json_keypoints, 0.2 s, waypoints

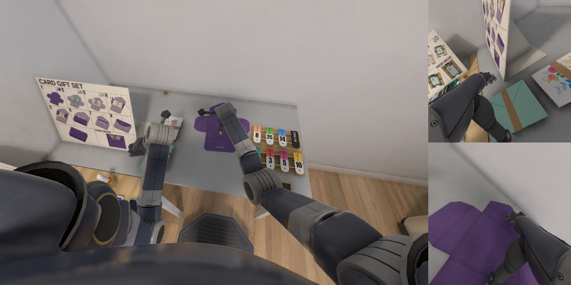R 633 67 10, 1 0 -100, 100 8 1, 96, tips 15 -36 106, 21 130 107, 4 131 108, -13 131 104, -30 123 86. L 370 333 76, 11 1 -99, 0 -100 -1, 96, tips 15 26 115, 21 -119 116, 4 -119 117, -13 -120 113, -28 -116 93. Base. Head 10 57. Camera 102 13 643, 53 9 -84, 17 -98 0
{"right": {"points": [632.2, 66.4, 129.8, 575.2, 62.0, 9.4, 690.8, 71.4, 10.2], "thumb": [15.1, -36.2, 106.2], "index": [21.0, 129.8, 107.3], "middle": [3.8, 130.6, 108.0], "ring": [-12.7, 131.0, 104.1], "little": [-29.9, 122.7, 86.2]}, "left": {"points": [357.4, 331.9, 195.3, 370.3, 274.5, 75.7, 370.5, 390.5, 76.3], "thumb": [15.2, 25.7, 115.3], "index": [21.0, -119.1, 116.3], "middle": [4.1, -119.4, 117.1], "ring": [-12.6, -120.3, 112.9], "little": [-28.1, -115.9, 93.5]}, "base": [0.0, 0.0, 0.000], "head": [0.175, 0.996]}

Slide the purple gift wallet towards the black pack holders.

{"right": {"points": [632.6, 67.0, 125.3, 575.6, 62.6, 4.9, 691.2, 72.0, 5.8], "thumb": [15.0, -36.9, 106.2], "middle": [3.8, 130.6, 107.9], "ring": [-12.6, 131.0, 104.1], "little": [-31.0, 125.4, 82.7]}, "left": {"thumb": [15.2, 25.4, 115.6], "middle": [4.1, -119.6, 117.0], "little": [-28.7, -117.0, 92.2]}}
